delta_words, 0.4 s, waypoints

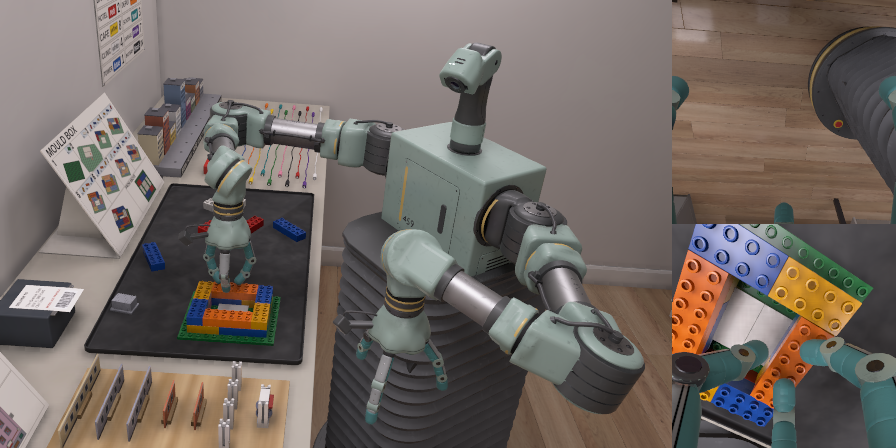R -169 768 1127, 0 100 -8, 1 8 100, 29, tips 0 -22 147, 19 11 147, -19 11 147. L 144 710 782, 0 100 0, -55 0 83, 142, tips 0 82 147, 71 -41 147, -71 -41 147. Base. Camera 843, 4 48 88, 100 -8 0

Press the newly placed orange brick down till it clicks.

R left 2 down 25 away 1 tipaway 0 close 1t500500500i500500500m500500500 L right 0 tipaway 0 B500500500
